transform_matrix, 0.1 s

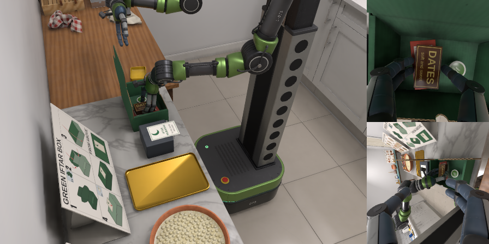R 565 -151 1110, 6 81 -59, 7 -59 -80, 71, tips 0 -45 145, 12 44 146, -12 43 146. L 547 24 877, 34 0 -94, -1 -100 0, 54, tips 0 36 145, 12 -35 147, -12 -35 147. Base. Camera 753 1055 1837, -24 -65 -72, -94 35 0
right matrix: 0.995 0.071 0.064 0.565 -0.010 -0.591 0.807 -0.151 0.095 -0.804 -0.588 1.110; gripper: 0.071; thumb: 0.000 -0.045 0.145; index: 0.012 0.044 0.146; middle: -0.012 0.043 0.146
left matrix: 0.940 -0.005 0.342 0.547 -0.006 -1.000 0.001 0.024 0.342 -0.003 -0.940 0.877; gripper: 0.054; thumb: 0.000 0.036 0.145; index: 0.012 -0.035 0.147; middle: -0.012 -0.035 0.147
base: 0.000 0.000 0.000

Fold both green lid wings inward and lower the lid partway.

right matrix: 0.969 0.191 0.156 0.571 0.011 -0.666 0.746 -0.148 0.246 -0.721 -0.648 1.106; gripper: 0.072; middle: -0.012 0.044 0.146
left matrix: 0.940 -0.005 0.342 0.547 -0.006 -1.000 0.002 0.024 0.342 -0.004 -0.940 0.889; gripper: 0.071; thumb: 0.000 0.045 0.145; index: 0.012 -0.044 0.147; middle: -0.012 -0.044 0.147
